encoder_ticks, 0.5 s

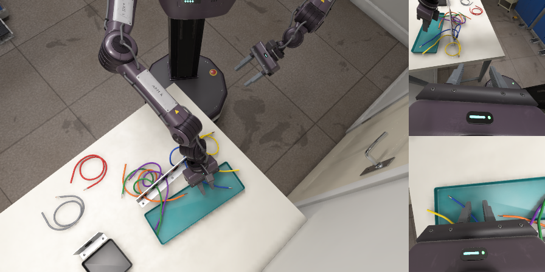R joints 90 14 -112 57 -41 -1 -66, 729 -55 65, 50 21 -84, 40 -92 0, 26. L joints 83 92 -91 141 -36 14 -110, 369 125 187, 25 -75 -61, -95 -32 0, 60. Torso joints 697. Camera 894 -195 1136, -31 14 -94, 17 98 9
3075,2209,772,2696,1583,2035,1296,26,2993,3099,1007,3651,1639,2207,795,60,697

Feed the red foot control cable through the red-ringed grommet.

3177,2361,789,2926,1493,1961,1415,20,2994,3099,1008,3652,1639,2207,796,60,696
